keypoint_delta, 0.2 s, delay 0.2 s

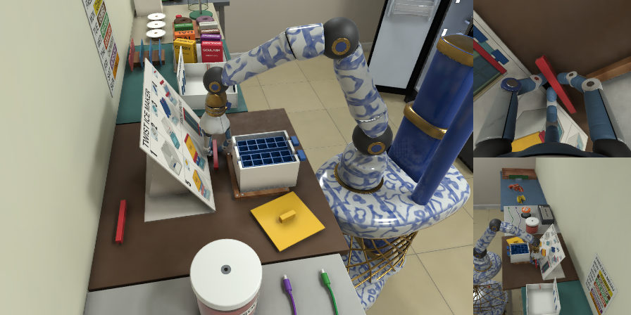R -79 713 798, -9 100 1, 59 6 -81, 18, tips 0 -17 146, 15 9 146, -15 8 145. Base. Camera 731, 0 69 73, 100 1 0

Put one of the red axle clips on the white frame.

R508442496506499488489498512t500502499i495496498m503501499 B500500500
